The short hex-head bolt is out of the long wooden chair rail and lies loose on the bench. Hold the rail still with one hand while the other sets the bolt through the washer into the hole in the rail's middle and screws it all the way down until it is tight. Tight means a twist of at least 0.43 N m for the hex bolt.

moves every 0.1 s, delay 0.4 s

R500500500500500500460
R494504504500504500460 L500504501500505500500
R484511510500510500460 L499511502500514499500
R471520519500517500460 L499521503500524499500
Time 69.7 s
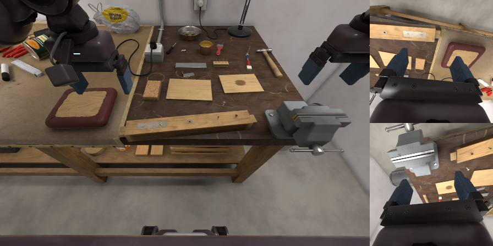C553 R587552325500600500400500500094e648517264 L455550316499600500400499499094e372517294

R460527526500524500460 L498527504500533500500
R454530529500527500463 L498531505500538500500
R453530530500528500500 L498532505500539500500
R454530529500529500500 L498532505501540500500
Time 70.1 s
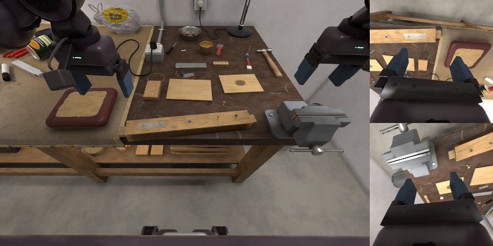C553 R583555328500600500400500510068e646520268 L455553316500600500401500512094e372518294

R454531530501529500500 L498531505501540500500
R454533530501529500500 L498531504500539500500
R454533529501528501500 L497532504500539500500
R460531525500525501500 L498528503500535500500e499509498
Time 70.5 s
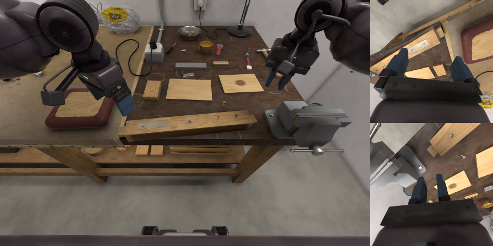C553 R562569341500600499414501551024e631537290 L454568318500600500425500566094e372527293

R469526520500521500500 L499522502500529500500e500505499
R481518513501514500500 L500514501501519500500
R490509507501507500500 L500508500501510500500
R497504503 L500503500
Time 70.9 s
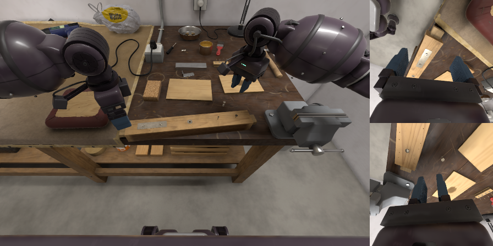C553 R544582352500600499439500580024e614548302 L453580320500600500470500595094e372532292

hold
hold
hold
hold
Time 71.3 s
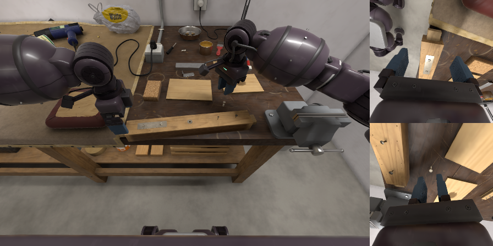C553 R538587356500600500451500587024e608551305 L453584320500600500488499599094e372534292

hold
R501504500500490500500 L500506500
R502509500500479500500 L500513501
R503514500500467500500 L500522501
R503517500500459501500 L500526502
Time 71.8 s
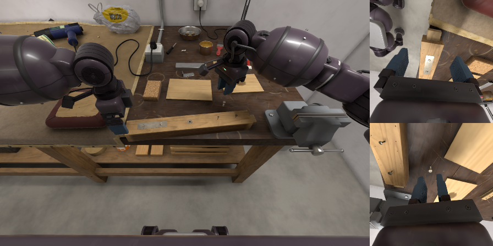C553 R538588356500600500450500587024e607551305 L453585320500600500488500599094e372534292

R503518500500455501500 L500529501
R504518500500456500500 L500528501
R503515500500462500500 L500524500
R503512500500471500500 L500518500
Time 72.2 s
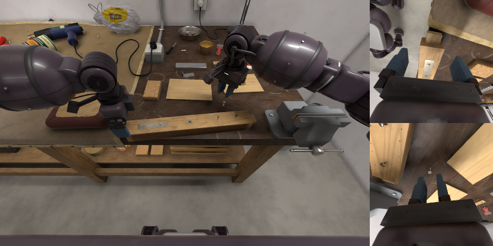C553 R539593356500600500419500559024e609551304 L453592321500600500488500599094e372538291

R502507500500483500500 L500511500
R501504500500492500500 L500505500
hold
hold
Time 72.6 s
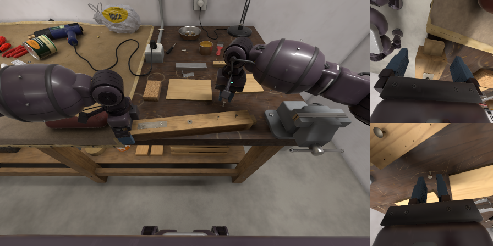C553 R541599356500600500400500509024e610550304 L453602321500600500488500599094e373543290

hold
R500501500500500500500 L500500500500500499460
R500503500 L500500500500500499460
R500506500500499500500 L500500500500500500460
R500507500 L500500500500500501460
R501508500 L500500500500500500460
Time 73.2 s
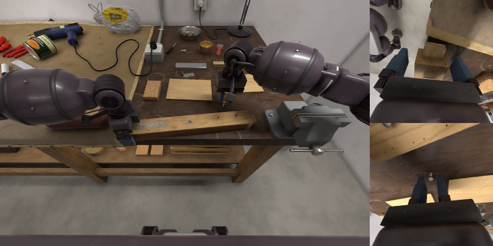C553 R541600356500600500400500502024e610550304 L453604321500600500488500599094e373544290

R501507500 L500500500500500500460
R500506500500499500500 L500500500500500500490
R500505501 L500500500500500500490
L500500500500500500490
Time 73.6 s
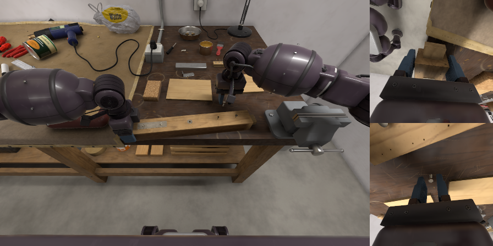C553 R541602356500600500400500501024e610551303 L453604321500600500488500599060e373544290

hold
R500500500
R500500500501500500476
hold
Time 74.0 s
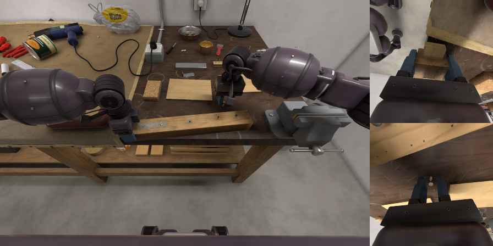C553 R541605356500600500400500500024e610552303 L453604321500600500488500599060e373544290

R500500499500500500500
hold
R500500500
hold
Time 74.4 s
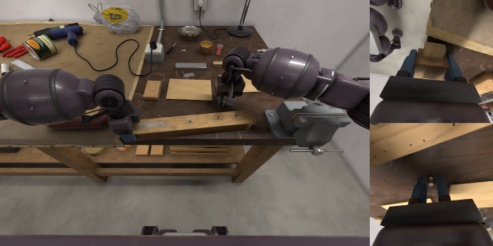C553 R541605356500600500400500500024e610552303 L453604321500600500488500599060e373544290

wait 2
R500489500500501500500e501499500
R500476500500503500500
R499461499500508500500
R496455496500512500500
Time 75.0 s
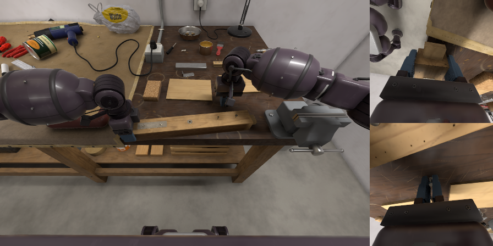C553 R541605356500600500400500500008e610552303 L453604321500600500488500599060e373544290

R485461487500514500500
R473475478499514500500
R464488471499514499500
R460496468500514500500
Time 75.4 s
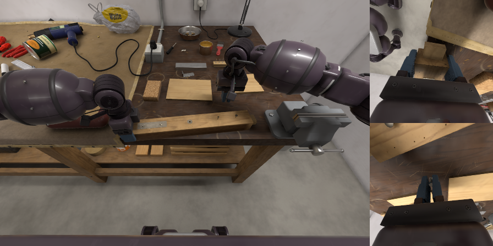C553 R541596356500600500400500505008e611549304 L453604321500600500488500599060e373544290

R459500467500514500500
R460501467500514500500e477502512
R460500467500514500500e475499513
R461500468500513500500e473503511
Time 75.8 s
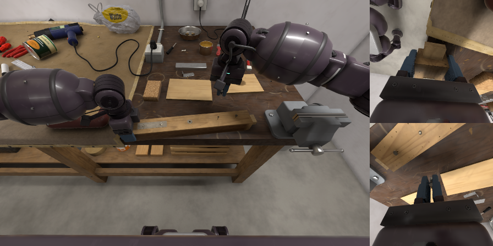C553 R529584346500600500404500528008e605548308 L453604321500600500488500599060e373544290

R469504474499511500500e477502508
R478507483499509500500e485496507
R490506492500506501500e493495504
R496505497
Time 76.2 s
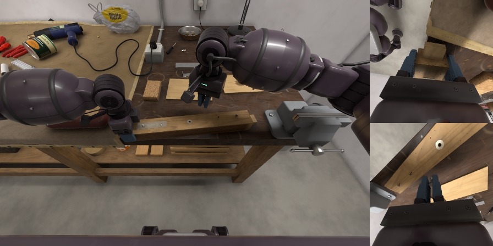C553 R515584334500600501410500544008e598548311 L453603321500600500488500599060e373544290

hold
hold
hold
R501501500500489500500
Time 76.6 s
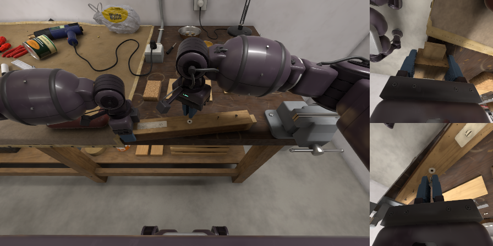C553 R505586326500600500417500555008e590548314 L453604321500600500488500599060e373544290

R501502500500476500500
R500503501500463500500
R499503501500454500500
R499503501500449500500
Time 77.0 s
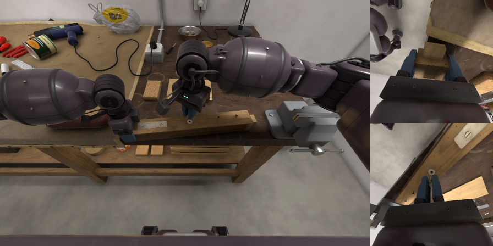C553 R505587326500600500417499556008e591548314 L453603321500600500488500599060e373544290

R500504500500448500500
R500504500500448500500
R500504500500449500500
R500503500500457500500
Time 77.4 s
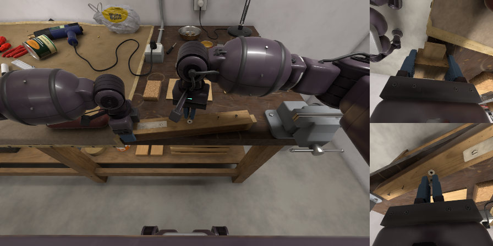C553 R505588326500600500400500502008e591545315 L453603321500600500488500599060e373544290

R500502500500467500500
R500501500500480500500
R500500500500490500500
R500500500
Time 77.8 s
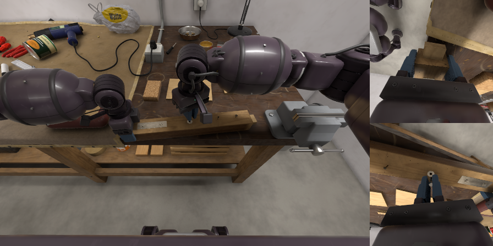C553 R505590326500600500424500436008e591541316 L453603321500600500488500599060e373544290

hold
hold
R500502500
R501504500
